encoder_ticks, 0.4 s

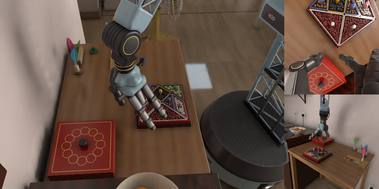R joints 17 52 27 94 -27 42 -101, 772 35 109, -3 6 -100, -53 85 6, 47, tips 0 -36 175, 30 122 159, 0 33 178, -30 121 161. Torso joints 524. Base. Camera 924 576 818, -23 -61 -76, -94 34 0
2242,2639,2355,3113,1746,2531,903,47,0,-36,175,30,122,159,0,33,178,-30,121,161,524,0,0,2048

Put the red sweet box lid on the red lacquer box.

2169,2742,2356,2858,1758,2669,894,46,0,-36,175,30,126,156,0,33,178,-30,123,158,524,0,0,2048
